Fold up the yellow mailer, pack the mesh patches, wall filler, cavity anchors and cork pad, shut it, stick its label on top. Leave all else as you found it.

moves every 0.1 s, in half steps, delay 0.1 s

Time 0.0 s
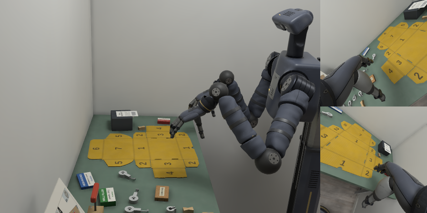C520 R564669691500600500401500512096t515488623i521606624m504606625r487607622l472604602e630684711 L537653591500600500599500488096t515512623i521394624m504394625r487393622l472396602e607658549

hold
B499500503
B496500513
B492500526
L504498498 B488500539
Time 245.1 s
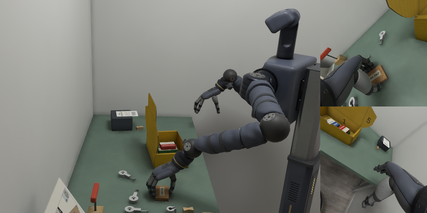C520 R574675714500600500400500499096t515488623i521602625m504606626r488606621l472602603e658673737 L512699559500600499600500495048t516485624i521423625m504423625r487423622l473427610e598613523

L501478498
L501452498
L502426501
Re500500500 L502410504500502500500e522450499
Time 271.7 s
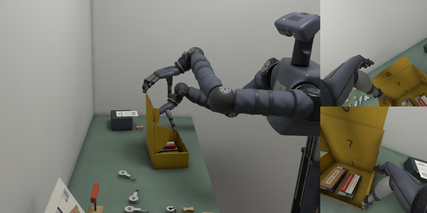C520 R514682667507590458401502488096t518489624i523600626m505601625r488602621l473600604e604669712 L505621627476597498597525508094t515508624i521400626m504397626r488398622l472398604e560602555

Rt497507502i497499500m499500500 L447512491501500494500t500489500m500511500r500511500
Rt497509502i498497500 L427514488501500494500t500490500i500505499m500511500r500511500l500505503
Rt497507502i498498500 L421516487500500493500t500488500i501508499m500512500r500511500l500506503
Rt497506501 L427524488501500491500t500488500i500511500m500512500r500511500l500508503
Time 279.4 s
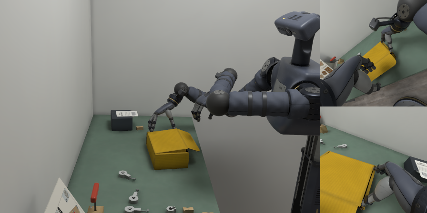C520 R514682667508590458401502487096t518489624i524602626m504601625r488602621l473600604e604669712 L560657647506600501599494513044t515483625i521424626m504424625r488423622l472421609e560611572

Rt497507501 L502522501
Rt497509502i497495501m500499500
Rt497508502i497496501
Rt497506502i497496501m501500500
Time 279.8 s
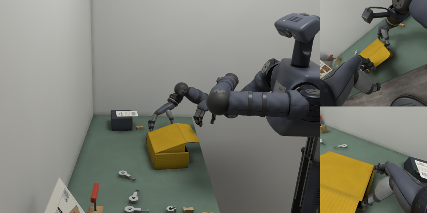C520 R514682667507590458401502487096t518490624i524604625m504601625r488602621l473600604e604670712 L562662648507600501599493513044t515483625i521424626m504424625r488423622l472421609e561612573

Rt497505501i497497501m500501500 L490502496500500504500t500506500i500494500m500493500r500494500l500494500
Rt497504501 L485500486497502520500t500509500i500491500m500490500r500491500l501494501
L479498478496502533500
Rt497503501i497498501m500501500 L478498475496502537500m500496500l500498500
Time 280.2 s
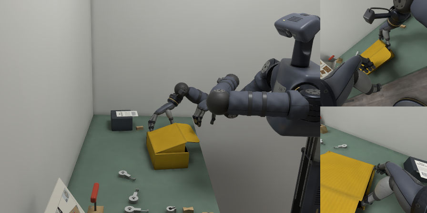C520 R514682667507590458401502487096t519490624i524603625m504601625r488602621l473600604e604670712 L561662646501600500599499513054t515487625i521419626m504418625r488418622l473416609e560611573

L476500474494502536500l499497500e499498495
L476500474495502535500e500514493
Rt497506502i498497501m500499500 L476502474497502536500e502518497
Rt497508502i498496501 L478504475496502537500e501498503
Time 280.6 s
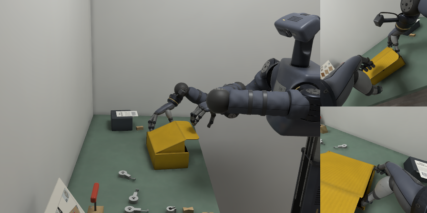C520 R514682667507590458401502488096t519490624i523603625m504602625r488602621l473600604e604670712 L556661641473596497596527511062t515492625i521415626m504415625r488414622l472412609e560610572

Rt497509502 L479514478494502536500l500498499e501476517
Rt497512503i498494502m500498501 L476534485495502535500e503470537
Rt497513503m500498500e504508498 L471548489496500530500e507486539
Rt497511503m500499500 L464544490498500522500e504514516
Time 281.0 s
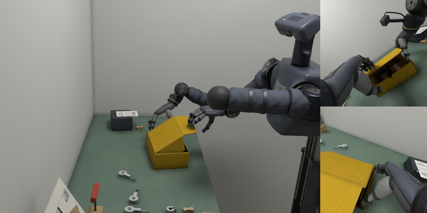C520 R514682667507590458401502488096t519490624i524604625m504600626r488602621l473600604e604670712 L551664636448585495585552508062t515492625i521415626m504415625r488414622l473412610e561607575

Rt496509502i497494501 L459530491499500513500l499498499e499528490
Rt496507502i497496501m500501500 L459508491e495524469
Rt496506502m500502500 L460484492e494516456
Rt497506502i498498501 L470462496l500498499e496510460
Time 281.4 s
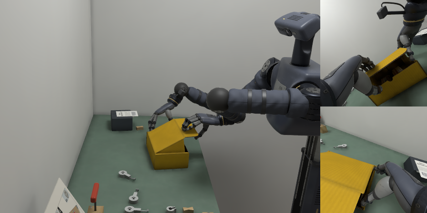C520 R514682667507590458401502488096t519490624i523602625m504599626r488602621l473600604e604669712 L543669634438579494578562507062t515492625i521415626m504414625r488414622l473414610e561611575

Rt497505502 L476448497l499496499e497502463
L476442497l499496499e497474475
Rt496506502 L476446497e497456486
Rt496505501 L487456499l500498499
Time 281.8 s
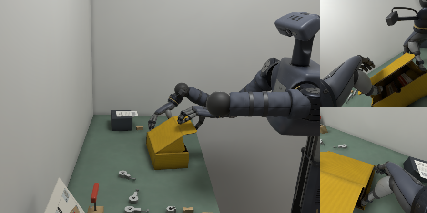C520 R514682667507590458401502488096t519490624i523603625m504601626r488602621l473600604e605669712 L538659633439579494578562507062t515492625i521415626m504414625r488414622l472412610e560610567

L506470501499500497500
L533486508501500491500e501480514
L551498512502500482500e502474524
L548496513503500472500l499498499
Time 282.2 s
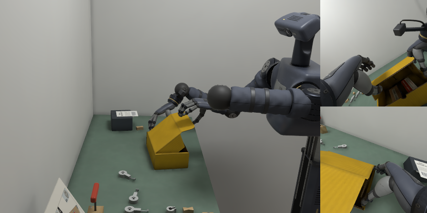C520 R514682667507590458401502488096t519491624i523603625m504601626r488602621l473600604e605669712 L541652633441580495580559507062t515492625i521415626m504414625r488414622l473413610e560604567

L539492512503500464500
Rt496504501 L530494512502498462500e501496498
L529500518504498463500l499496499e501500505
L525508527504498463500l499496499e501516510
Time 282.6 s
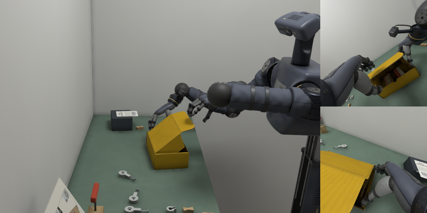C520 R514682667506590458401501488096t519491624i524603625m504601626r488602621l473600604e605670712 L552651636461592496592539509062t515492625i521415626m504414625r488414622l473415610e560602568

L521518534505496461500l499497499e500516512
Rt496504501 L519522535505496461500l499498499e503502518
Ri497498501 L519520535504496463500l500499500e502500520
Rt496504501m500501500e507506497 L517520534504496467500l500501500e503496518
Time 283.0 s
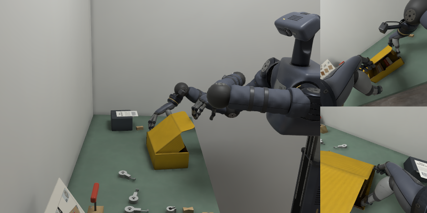C520 R514682667507590458401502488096t519490624i524603625m504601626r488602621l473600604e605669712 L559654642488599499599512512062t515492625i521415626m504414625r488414622l472412609e560604571

Rt496503501 L511516528504496474500l501501500e502492513
L505510515502498485500e502494508
Rt496505502
Rt496509502i498496501m500499500
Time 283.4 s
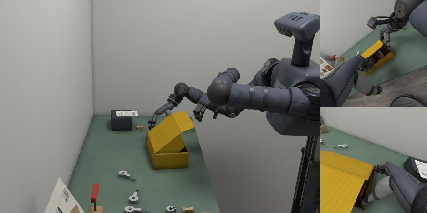C520 R514682667507590458401502488096t519490624i523602625m504602626r488602621l473600604e605670712 L563656648507600501599493515062t515492625i521415626m504414625r488414622l473412609e561603574

Rt496511502i498495501m500498500
Rt497515503i498493502m500497500
Rt497511502i498495501m500499500 L494504499t500498500i500502500m500503500r500502500l500503500
Rt496508502i498497501 L482508496t500496500i500505500m500505500r500505500l500506500
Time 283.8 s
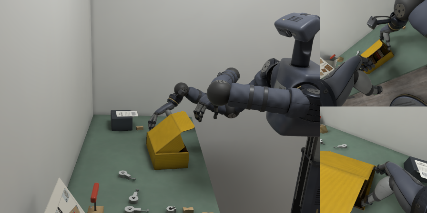C520 R514682667508590458401502488096t519490624i523603625m504600626r488602621l473600604e604670712 L563656648507600501599493515062t515492625i521415626m504415625r488414622l473412609e561603574

Rt496507502m500501500 L465514493t500496500m500505500
Rt496505502i497498501m500502500 L456516492t500496500i500505500m500505500r500505500l499505500
Rt496504501 L455514493t500496500i500505500m500505500r500505500l500504500
Rt496505501m500501500 L467524496t500496500l500503500
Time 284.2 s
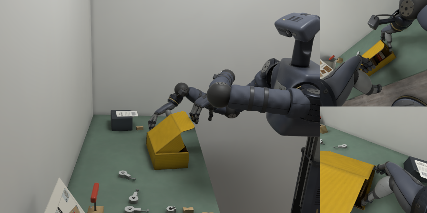C520 R514682667507590458401502488096t519491624i524603625m504601626r488602621l473600604e604670712 L557659647507600501599493515052t515487625i521421626m504421625r488420622l472419609e560604572

Ri497497501 L482542498t500496500
Rt496507502m500499500 L484554500t500496500i500503500m500499500
Rt496509502i498496501 L478558498t500498500i500501500m500497501e501550494
Rt496507502 L466554494m500495501e503560488
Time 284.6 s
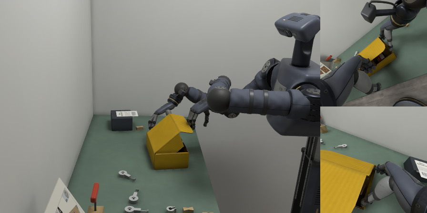C520 R514682667508590458401502487096t519491624i523604625m504601626r488602621l473600604e604670712 L554667646507600501599493515042t515483625i521425626m504428625r488423622l473421609e560608570

L458550493i500499500e503550483
Rt496505501i498495501 L449544492m500493501
Rt496504501i498496501m500501500 L445536490m500493501
Rt496504501 L445526490m500493501
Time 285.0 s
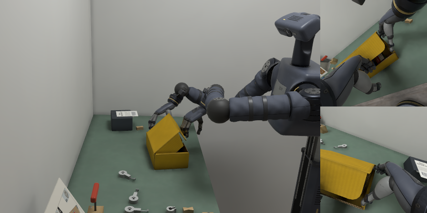C520 R514682667507590458401502488096t519491624i524604625m504600626r488602621l473600604e605670712 L546676645507600501599493515043t515482625i521424626m504426625r488423622l473421609e561618568

Rt496503501i497497501 L450516490
L478508498m501495500
L513502506m501495499
Rt492504501i500492503 L544492513
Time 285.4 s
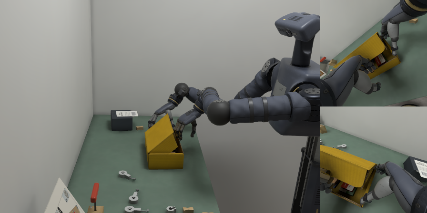C520 R514682667507590458401502489096t523492625i521607624m504601626r488602621l473600604e605670711 L541678643506600501599494515045t515482625i521424626m504422626r488423622l473421609e561619566

Rt492509502i499491503m500498500 L560482513m500499499
L560466513
Rt492509502 L551448512m500501500
Rt492508502 L529428506500502500500m500502501e495454511
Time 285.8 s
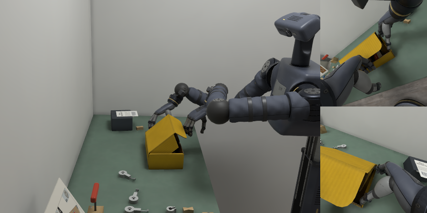C520 R514682667506590458401502489096t523492625i522606624m504600626r488602621l473600604e605670711 L553672646507600501599493515045t515482625i521424626m504420625r488423622l473421609e561619569

Rt492507501 L507414500m500503501e495434501
Rt492506501i499493502m500501500e505500499 L477422484498502503500m500503500e494420482
Rt492505501 L451442465498504511500e497434463
Rt492505501i499494502 L436462451498506515500e499460448
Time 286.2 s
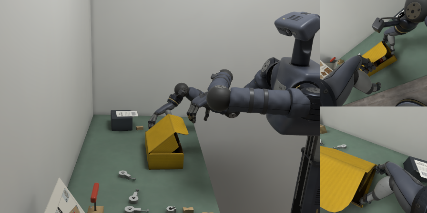C520 R513682667507590457401502488096t523492624i522605624m504600626r488602621l473600604e605669711 L553656644504600500599496513044t515482625i521424626m504423625r488423622l473421609e560606569

Rt492503501i499495502m500501500 L431476448498506515500e501476437
L442488457499504513500
Rt493502500i499496501 L455490470498504511500
Rt493503501i499495502 L474496484
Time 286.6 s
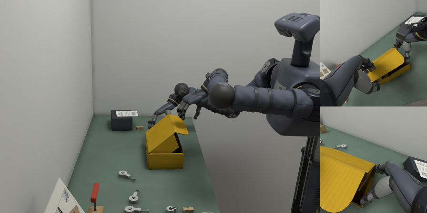C520 R513682667506590458401502489096t522492624i522605624m504601626r488602621l473600604e605670712 L540651634493600500599507510044t515482625i521424626m504424625r488423622l473421609e560600557

Rt493504501 L489500495
hold
Rt493505501i498493502
Rt494509502i498491503m500499500 L495504501
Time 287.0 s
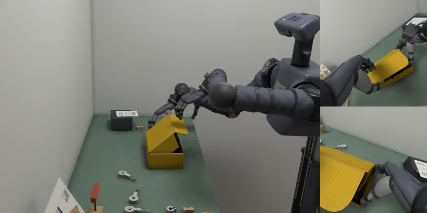C520 R514682667506590458401502488096t522492625i523606624m504601626r488602621l473600604e605670712 L538650633491600499599509509044t515482625i521424626m504424625r488423622l473421609e560599555

R502510497501504494500 L483508497501502491500
R500492496501512494500 L466514494502506482500
R498498496502512497500t495506501i498493502 L457518490501508475500
R498516496t498501500 L458520488502508473500
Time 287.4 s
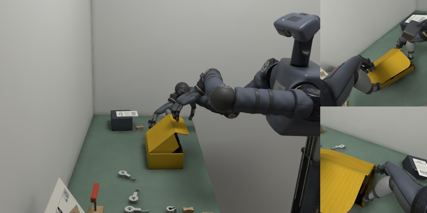C520 R513681667506590458400504494085t517499626i521599626m504600626r488602621l473600604e604670711 L534652632500600500600500506044t515482625i521424626m504424625r488423622l473421609e560600553

R501534498501502498500t499498500i500501500 L462518489502508473500
R503548499t499498499i499503499m500501500 L465516493502506478500
R504552498t498497499i499504499 L476522497499504497500
Rt497496499 L488528500499502521500e500502496
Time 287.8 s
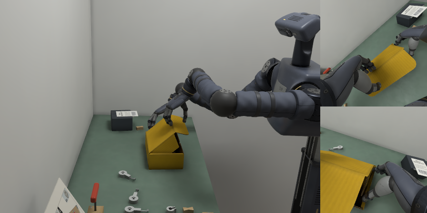C520 R513682667504590457400502496085t519499626i524597627m504600626r488602621l473600604e605670711 L528655630517599500599483501044t515482625i521424626m504424625r488423622l473421609e560604551

Rt496496499i497504499 L496530500500500531500
Rm500501500 L494526499501500533500
L491526499501500533500
L488526500499500532500
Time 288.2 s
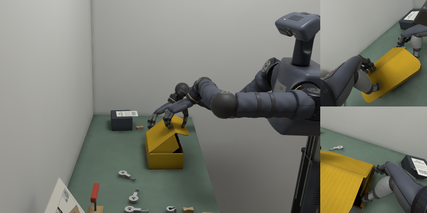C520 R513682667504590457400503495087t519497626i524597627m504601626r488602621l473600604e605670711 L527660630494600500600506500044t515483625i521424626m504424625r488423622l473421609e560605549

L486530501499498532500
L484538500500500531500
Rt497499500 L484542500500500526500e499518509
L485544498499500521500t500496499
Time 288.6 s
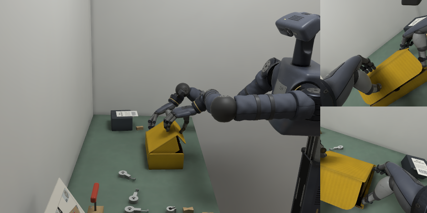C520 R513682667504590457400502495092t518493625i525599627m504602626r488602621l473600604e605670711 L525666630471596500596529500047t515486625i521424626m504424625r488423622l473421609e560609550

Rt497501500 L487532499499500513500t500495499
Rt497504501i496501500m500499500 L487518499t500494499
Rt497505501i496500500 Lt500493500
Rt497504501 Lt500493500
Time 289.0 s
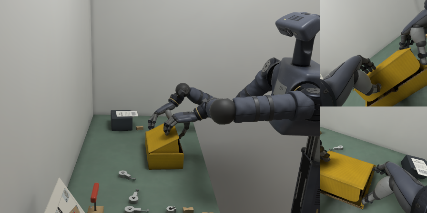C520 R513682667504590457400502495091t518493625i525599627m504601626r488602621l473600604e605670711 L525670630463593500593537500047t515486624i521424626m504424625r488423622l473421609e560612552

Rt497503501i496501500 L487508499t500492500
L492518498
L498532496500498500500t501493500
L502538497499498497500t501493500
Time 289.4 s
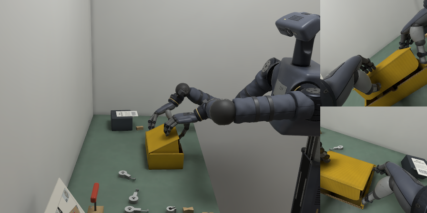C520 R513682667504590457400502495091t518493625i524598627m504601626r488602621l473600604e605670711 L525672630463593500593537500044t515483624i521424626m504424625r488423622l473421609e560613552

L503536499499500495500
L500528500t500494499
Rt497503501
hold
